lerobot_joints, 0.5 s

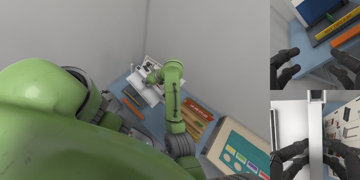R joints -37 -20 84 65 56 -126 104, 440 132 349, 26 43 -86, 94 -33 12, 16, tips 18 -14 145, 18 18 146, -18 18 146, -18 -14 146. L joints 93 -30 33 88 110 -138 8, 271 401 127, 82 -25 -52, -52 -70 -49, 57, tips 19 36 146, 18 -36 146, -18 -36 147, -18 36 146. Torso joints 823. Base. Camera 89 33 842, 43 24 -87, 49 -87 0
{"right_j1.pos": -36.8, "right_j2.pos": -20.0, "right_j3.pos": 84.3, "right_j4.pos": 65.2, "right_j5.pos": 55.7, "right_j6.pos": -126.0, "right_j7.pos": 103.7, "right_grip.pos": 13, "right_thumb_x.pos": 18.3, "right_thumb_y.pos": -14.4, "right_thumb_z.pos": 145.3, "right_index_x.pos": 18.4, "right_index_y.pos": 17.6, "right_index_z.pos": 145.7, "right_middle_x.pos": -18.4, "right_middle_y.pos": 17.7, "right_middle_z.pos": 145.7, "right_ring_x.pos": -18.4, "right_ring_y.pos": -14.5, "right_ring_z.pos": 145.9, "left_j1.pos": 93.3, "left_j2.pos": -30.1, "left_j3.pos": 33.1, "left_j4.pos": 88.2, "left_j5.pos": 110.0, "left_j6.pos": -138.1, "left_j7.pos": 7.9, "left_grip.pos": 45, "left_thumb_x.pos": 18.8, "left_thumb_y.pos": 36.2, "left_thumb_z.pos": 146.3, "left_index_x.pos": 18.4, "left_index_y.pos": -36.4, "left_index_z.pos": 146.4, "left_middle_x.pos": -18.4, "left_middle_y.pos": -36.2, "left_middle_z.pos": 146.7, "left_ring_x.pos": -18.4, "left_ring_y.pos": 35.8, "left_ring_z.pos": 146.3, "t1.pos": 822.9, "forward.pos": 0.0, "left.pos": 0.0, "turn_left.pos": 0.0}

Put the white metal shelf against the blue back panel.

{"right_j1.pos": -39.9, "right_j2.pos": 24.7, "right_j3.pos": 68.4, "right_j4.pos": 24.4, "right_j5.pos": 56.3, "right_j6.pos": -130.4, "right_j7.pos": 106.2, "right_grip.pos": 1, "right_thumb_x.pos": 18.3, "right_thumb_y.pos": 21.1, "right_thumb_z.pos": 120.7, "right_index_x.pos": 18.4, "right_index_y.pos": -33.1, "right_index_z.pos": 105.8, "right_middle_x.pos": -18.4, "right_middle_y.pos": -32.9, "right_middle_z.pos": 106.3, "right_ring_x.pos": -18.4, "right_ring_y.pos": 35.3, "right_ring_z.pos": 105.9, "left_j1.pos": 93.4, "left_j2.pos": -29.3, "left_j3.pos": 31.4, "left_j4.pos": 89.3, "left_j5.pos": 110.6, "left_j6.pos": -138.6, "left_j7.pos": 8.5, "left_grip.pos": 45, "left_thumb_x.pos": 18.8, "left_thumb_y.pos": 36.3, "left_thumb_z.pos": 146.3, "left_index_x.pos": 18.4, "left_index_y.pos": -36.1, "left_index_z.pos": 146.3, "left_middle_x.pos": -18.4, "left_middle_y.pos": -35.9, "left_middle_z.pos": 146.6, "left_ring_x.pos": -18.4, "left_ring_y.pos": 35.7, "left_ring_z.pos": 146.4, "t1.pos": 823.4, "forward.pos": 0.1, "left.pos": 0.0, "turn_left.pos": 0.0}
